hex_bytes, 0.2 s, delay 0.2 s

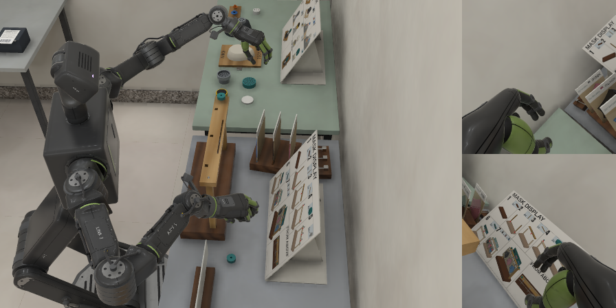R -15 1287 1033, 25 95 18, 91 -30 29, 46, tips 15 17 124, 24 77 125, 6 77 125, -10 40 66, -21 40 59. L 63 1198 1686, 31 94 -13, -87 34 36, 37, tips 15 -21 125, 24 -73 126, 7 -72 125, -10 -40 66, -22 -39 60. Base. Camera 1508, -3 71 71, 100 4 0

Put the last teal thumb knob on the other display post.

7A96FA9F68D27B082C8638008008008008008008008008008008008008008008008008008008008008009E8800800800800800800800800800800800800800800800800800800
